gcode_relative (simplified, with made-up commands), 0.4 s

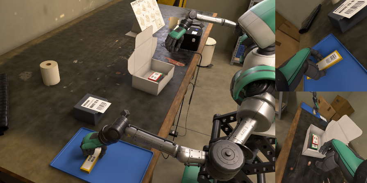R 473 -295 149, 6 11 -99, 46 88 12, 33, tips 15 23 125, 21 71 125, 4 71 125, -13 72 121, -27 73 109. L 583 480 19, 0 1 -100, -100 -1 0, 31, tips 15 -25 124, 23 -70 125, 6 -70 125, -10 -41 64, -21 -39 57. Base. Camera 259 981 748, 26 -77 -59, -93 -35 5

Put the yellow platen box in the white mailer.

T1 G91 G1 X0.0 Y0.0 Z0.0 A0.0 B0.0 C0.0 S33.2
T2 G91 G1 X-0.2 Y0.2 Z9.6 A0.0 B0.0 C0.0 S15.8
T2 M100 (thumb) 0.1 -1.2 -0.1
T2 M100 (index) 0.2 1.4 -0.4
T2 M100 (middle) -0.9 2.4 -0.8
T2 M100 (ring) 0.1 0.2 -4.4
T2 M100 (little) -0.1 0.2 -2.5
